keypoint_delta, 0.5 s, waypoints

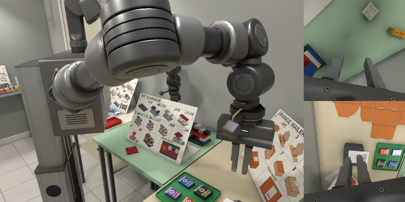R 196 316 416, -1 100 0, -89 -1 46, 12. L 129 533 1317, 0 100 0, 6 0 100, 42. Base. Camera 652, -1 33 94, 100 4 0

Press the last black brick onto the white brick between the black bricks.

R500500501500499499500499499 L411540643463501492535501510 B500500500
